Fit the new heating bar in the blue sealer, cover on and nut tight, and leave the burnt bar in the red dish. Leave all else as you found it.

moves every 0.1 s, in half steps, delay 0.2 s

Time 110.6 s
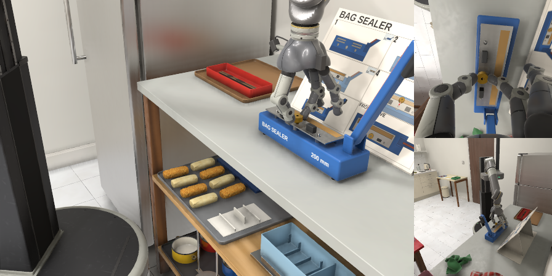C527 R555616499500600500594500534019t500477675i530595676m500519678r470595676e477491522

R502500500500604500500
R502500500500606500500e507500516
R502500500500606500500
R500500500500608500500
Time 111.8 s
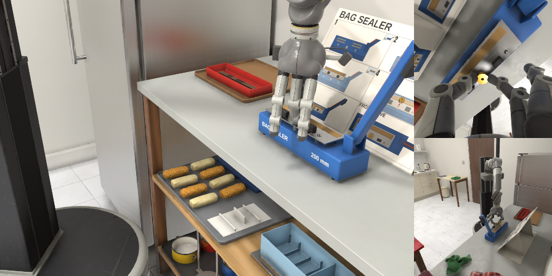C527 R555616498500600500445500416019t500477675i530595676m500519678r470595676e483492538

R502500502498606500500
R502500502498606500500
R502498502500608498500
R502498502500608498500
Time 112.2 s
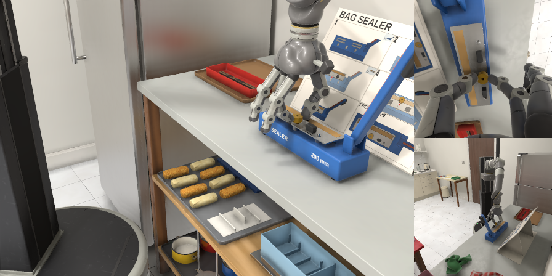C527 R554616499500600500401500485019t500477675i530595676m500520678r470595676e485494544

R504498502500578500500
R504498502500534500500
hold
R502498500
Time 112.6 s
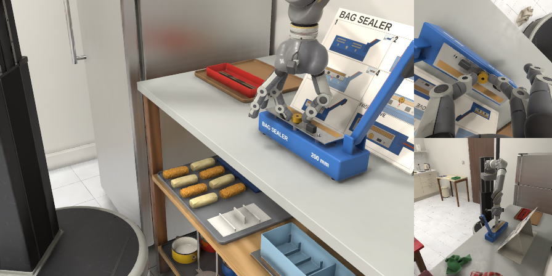C527 R555616499500600500413500550019t500477675i530595676m500520678r470595676e486497548

R500500500500500500500
hold
hold
hold
